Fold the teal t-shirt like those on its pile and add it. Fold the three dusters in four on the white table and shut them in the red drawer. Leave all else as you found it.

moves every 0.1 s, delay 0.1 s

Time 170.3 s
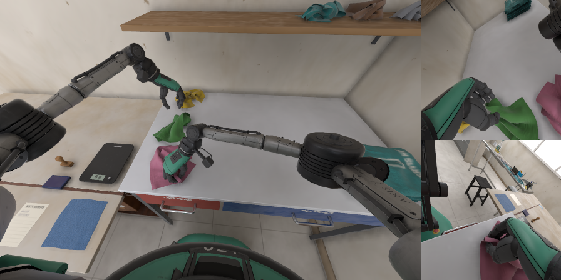C550 R466634309498600499413498451000t517545621i521560625m504560624r487557622l472559609e559568288 L456596375490599497407490466032t515477624i521430625m504430625r488429622l472427610e407552296 E506546

Ri499483494r500498500l500498500
Rm500494498
Rt501519491
Rr500499500l500499500
Ri499482494l500499500
Rt502520490i499482493m501494497r500499500
Rr500499500l500499500
Ri500481493m500494498r500499500l500499500
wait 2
R500500500t501522489m501494497r500499500l500499500
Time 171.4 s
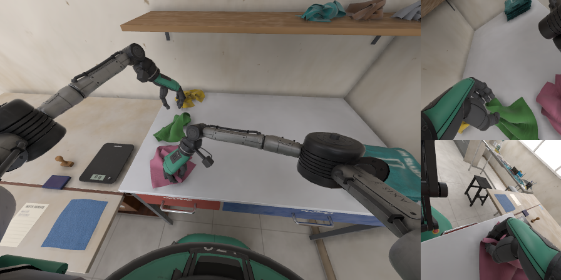C550 R466634309498600499413498451000t518545621i522560626m504557624r487554622l472556609e559568289 L456596375490599497407490466032t515477624i521430625m504430625r488429622l472427610e407552296 E506546

R501492500
R502482501e504489504
R503476503m500494497e506486505
R504475504
R505475505
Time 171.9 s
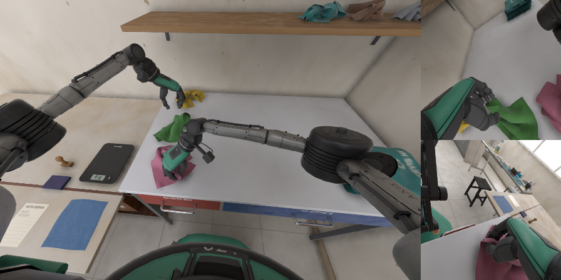C550 R467627309498600499413498450000t517546621i523560626m504557624r487553622l472555609e561564290 L456596376490599497407490466032t515477624i521430625m504430625r488429622l472427610e407552296 E506546

R506474506
R506474506r500499500
R507474506
R507473507500502500500
R509473509500504499500e509485503
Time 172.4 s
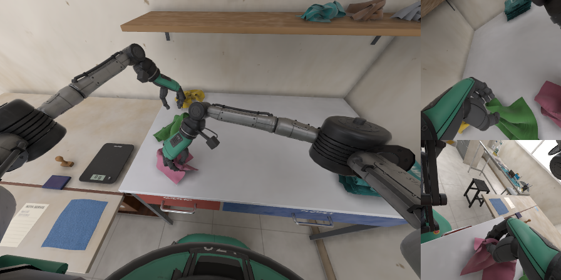C550 R470614313498600500413498451000t516546621i523559626m504557624r487552622l472555609e564559291 L456596375490599497407490466032t515477624i521430625m504430625r488429622l472427610e407552296 E506546

R510472511500505499500e510483503
R512472513500505500500e511484502
R513471514500506500500
R515471515500506500500
R516471515500505500500
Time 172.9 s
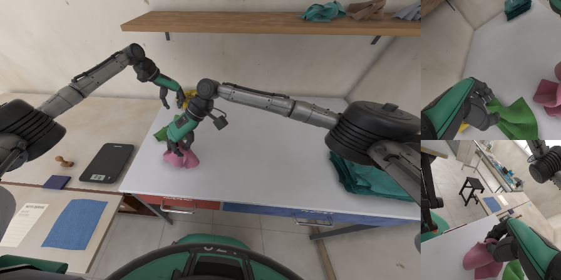C550 R476600319499600500409499459000t516546621i523559626m504557624r487552622l472555609e570552292 L456596375490599497407490466032t515477624i521430625m504430625r488429622l472427610e407552295 E506546

R517472517500505499500
R517472518500505499500
R517473518500506499500
R517474517500506500500e509485499
R518476517500506500500
